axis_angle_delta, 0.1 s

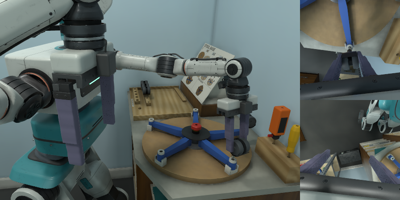R 300 -331 1122, 0 0 -100, 0 100 0, 128. L 628 13 919, 10 -13 -99, 79 61 0, 47. Base. Camera 481 -667 1350, -20 90 -39, 98 22 0

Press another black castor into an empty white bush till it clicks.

right position: 0.0 0.0 0.0; rotation: 0.99 0.14 -0.04 0.1
left position: 0.1 0.1 0.0; rotation: -0.73 -0.67 -0.14 0.5; gripper: 3.8
base: 0.0 0.0 0.0
